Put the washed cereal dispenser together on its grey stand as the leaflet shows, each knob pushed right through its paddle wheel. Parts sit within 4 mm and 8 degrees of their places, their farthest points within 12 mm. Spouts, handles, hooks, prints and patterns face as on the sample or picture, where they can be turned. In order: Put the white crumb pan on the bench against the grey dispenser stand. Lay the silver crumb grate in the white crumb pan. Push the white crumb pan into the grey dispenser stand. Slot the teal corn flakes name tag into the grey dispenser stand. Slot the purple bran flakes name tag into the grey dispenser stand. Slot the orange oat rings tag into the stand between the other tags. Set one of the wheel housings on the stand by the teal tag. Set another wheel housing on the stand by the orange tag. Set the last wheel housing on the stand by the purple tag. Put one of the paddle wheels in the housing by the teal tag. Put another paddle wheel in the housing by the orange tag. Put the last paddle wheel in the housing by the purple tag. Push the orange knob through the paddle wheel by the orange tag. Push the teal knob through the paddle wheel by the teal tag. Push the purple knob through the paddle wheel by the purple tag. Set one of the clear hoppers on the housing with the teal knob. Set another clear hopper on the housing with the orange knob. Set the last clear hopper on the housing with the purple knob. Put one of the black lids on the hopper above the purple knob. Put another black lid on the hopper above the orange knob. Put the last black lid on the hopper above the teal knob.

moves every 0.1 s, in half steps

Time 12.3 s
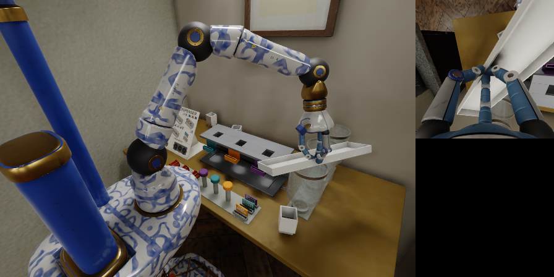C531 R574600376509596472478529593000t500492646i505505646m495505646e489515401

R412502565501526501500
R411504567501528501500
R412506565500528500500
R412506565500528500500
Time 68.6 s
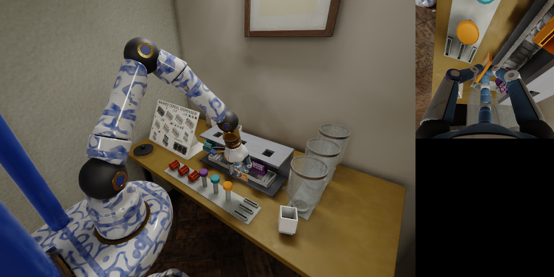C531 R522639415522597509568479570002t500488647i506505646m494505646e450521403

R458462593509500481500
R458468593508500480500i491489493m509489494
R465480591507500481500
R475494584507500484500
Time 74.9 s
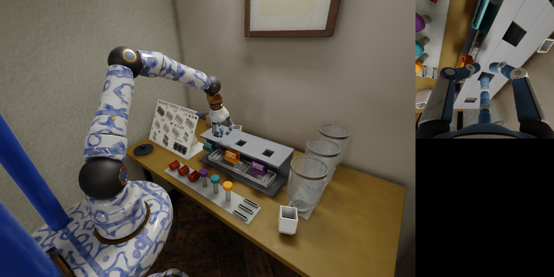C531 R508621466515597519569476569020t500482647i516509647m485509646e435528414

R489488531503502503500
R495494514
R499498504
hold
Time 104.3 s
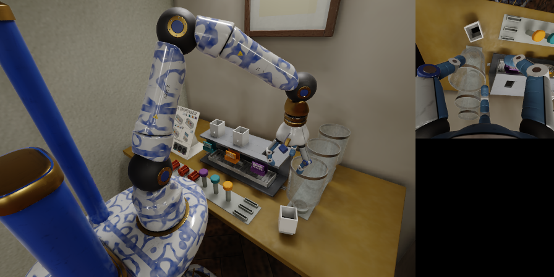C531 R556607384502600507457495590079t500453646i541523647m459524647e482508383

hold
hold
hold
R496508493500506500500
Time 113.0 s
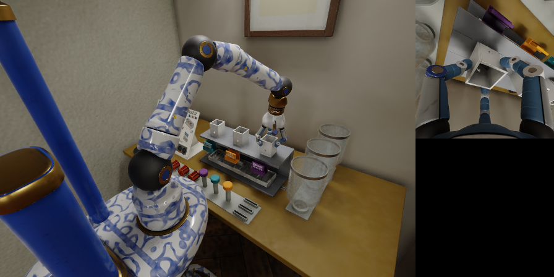C531 R557622439495599515427486567060t500465646i535520647m466520647e491524404

Rt500498500i501501500m499501500
Rt500498500i501501500m499501500
Rt500497500i502502500m498502500
hold
Rt500498500i501501500m499501500
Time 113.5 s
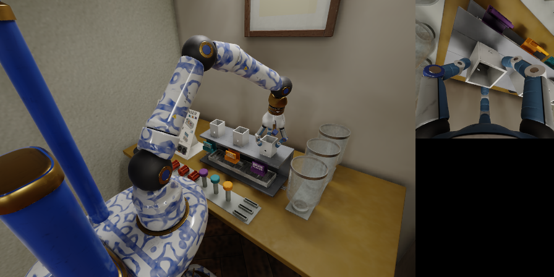C531 R557622439495599515427486567067t500462646i537522647m464521647e491524404

Rt500497500i499499500
Rt500497501
R499492499
R499484499
R500476500t500499500
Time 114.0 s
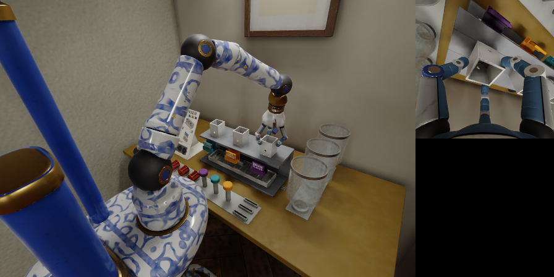C531 R556620439495599515427486567068t500459647i536521647m464521647e491523404

R500470500
R493466499
R484462499499504499500
R465462502497510500500
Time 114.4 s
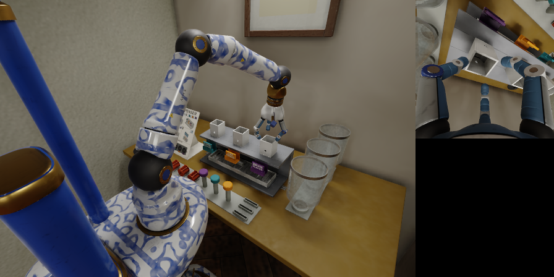C531 R554612439496599514428487568068t500458647i536521647m464521647e488520402

R444464504497514500500e449470490
R420478509497518500500
R401492513496522502500
R396504513496522502500
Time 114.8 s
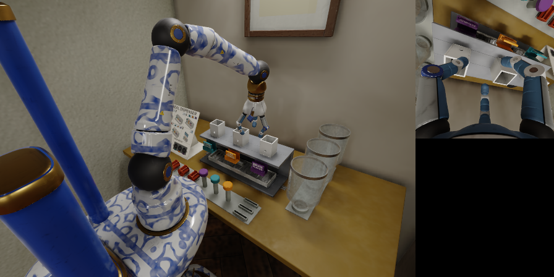C531 R536609441498599513439489578068t500458647i536521647m464521647e475512398

R397512515497522503500
R397520518497522503500
R399526519496522502500e450490494
R403534523496524502500e453498505
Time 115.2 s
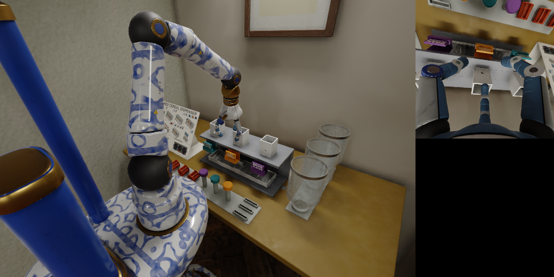C531 R513614445499599511453490588068t500458647i536521647m464521647e463508394

R406540526496524502500e458504512
R409544529496522502500
R410546530497522503500
R410548530497522503500
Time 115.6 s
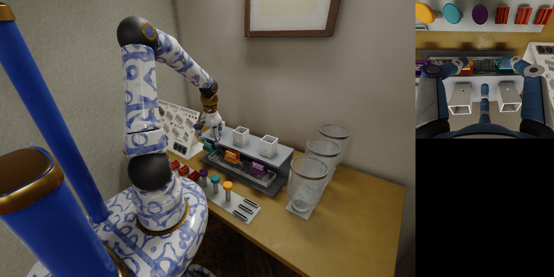C531 R496622451500600508467492594068t500458647i536521647m464521647e454510397

R410548530496524502500
R412548532496524502500e448526534
R413548533499522501500e447530535
R413550533499524501500e447534535
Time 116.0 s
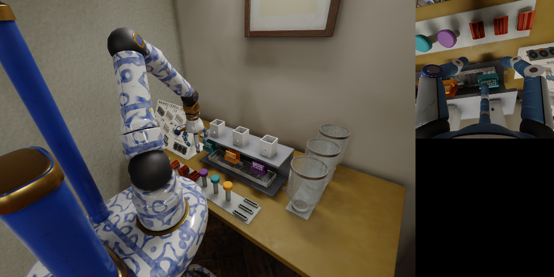C531 R476633458501600506485495599068t500458647i536521647m464521647e443515405

R414552534496528502500e446540536
R416554536496528502500e446548536
R416554536497528503500e446550534
R417552534497526503500
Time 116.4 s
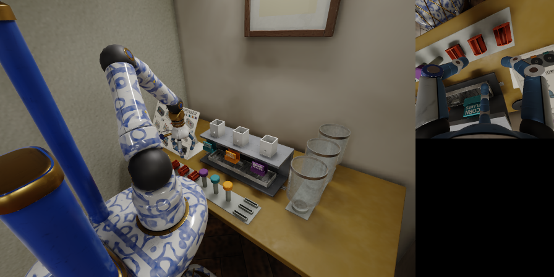C531 R455647467501600502509498600068t500458647i536521647m464521647e430526413

R419552536499522501500
R426550534499518501500
R434546531499516501500
R454532522
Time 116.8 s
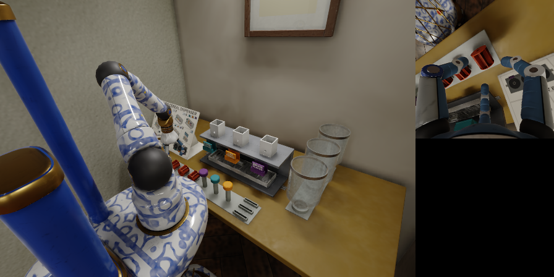C531 R440657474501600499522500598068t500458647i536521647m464521647e420537418

R471520513
R486508506501500501500
hold
hold
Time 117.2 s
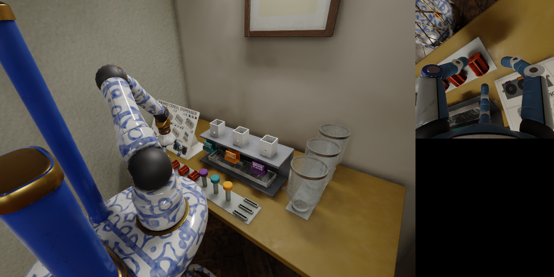C531 R437659475500600500522500598068t500458647i536521647m464521647e418540419

hold
hold
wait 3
R503518497t500506500i495497500m505497500
R504534496t500511500i490495500m510494500
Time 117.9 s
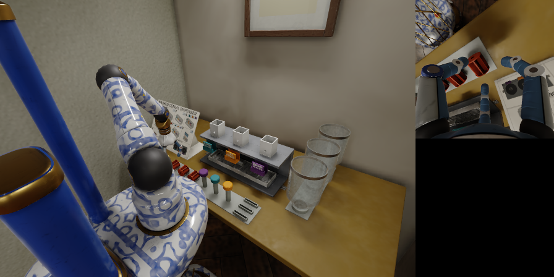C531 R437660475500600500522500598066t500459647i536520647m464521647e419541420

R503538497t500512500i490494500m510494500
R500532500t500502500i498499500m501499500e495524511
R500518500t500504499i495497499m505497499
Rt500507497i492495496m510493496
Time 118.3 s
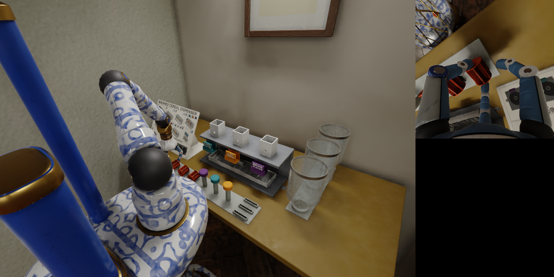C531 R438667475500600500522500598051t500467647i528516647m470518647e418545422

Rt500510496i488493495m513491495
Rt500509497
Rt500510497m510489496
Ri497499500
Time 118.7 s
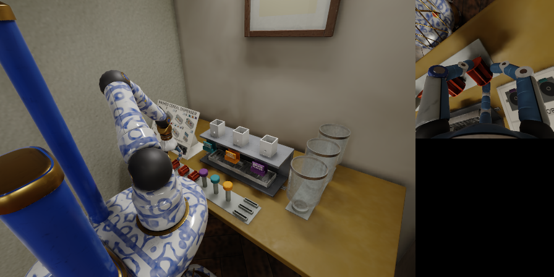C531 R438667475500600500522500598039t500469646i517510642m475519646e418545422

hold
Ri499500501m508488497
R500498500
R501484501m508487496
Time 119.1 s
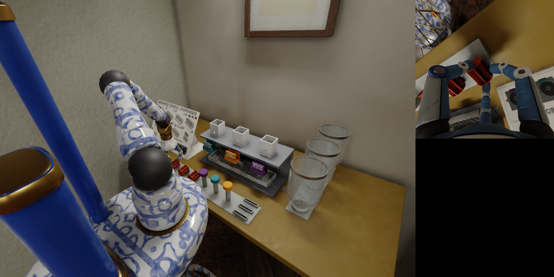C531 R438667475500600500522500598038t500469646i516509643m474519646e418545422

R504464501
R517440502501498499500
R531422505
R547416509501500499500
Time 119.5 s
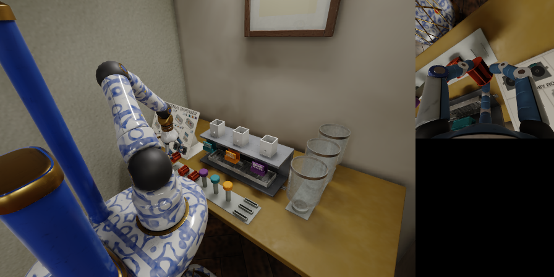C531 R442653476501600501521499598038t500469646i516509643m474518646e420537418

R558416512503502497500
R564416514t500509498m508486496e522466483
R564418514501500496500
R563418516503500494500
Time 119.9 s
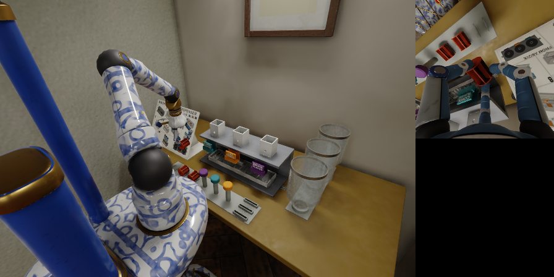C531 R455636478503600503522497598038t500468646i516509643m473517646e426529414

R564418514504500496500
R565418513503500497500
R567420514503500497500
R567422514501500496500
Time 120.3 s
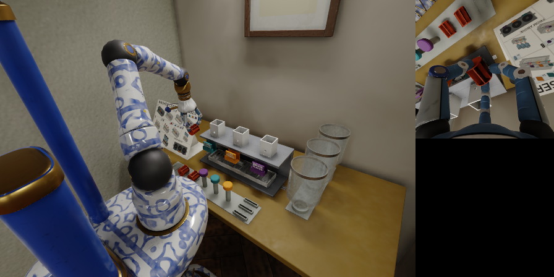C531 R471616482506600506521493597039t500468646i516509643m473517646e433522411

R570424517501500496500e527492501
R577438521503500497500e531502511
R584454525504500496500
R584480528
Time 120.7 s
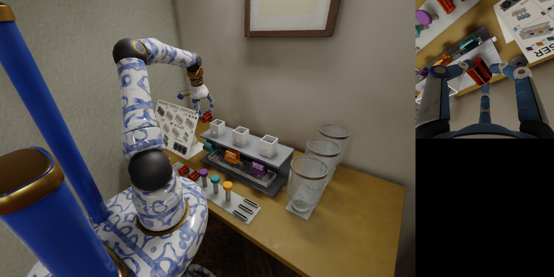C531 R488604486508599508521491597039t500468646i516509643m473517646e441522413

R576502528503500497500
R556512523
R534510513
R514506505
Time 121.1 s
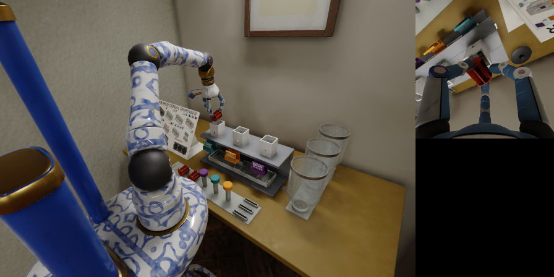C531 R499606491509599508521490597039t500468646i516509643m473517646e448527419

hold
hold
Rm508486496
hold
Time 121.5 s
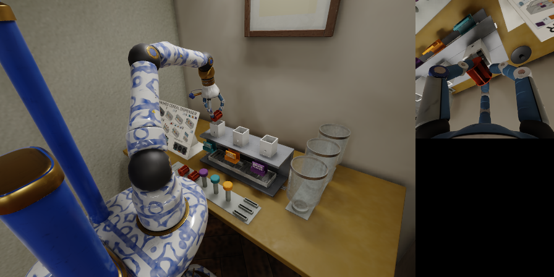C531 R499606491509599509521490597039t500468646i516509643m473516646e448527419

hold
hold
hold
R503508497
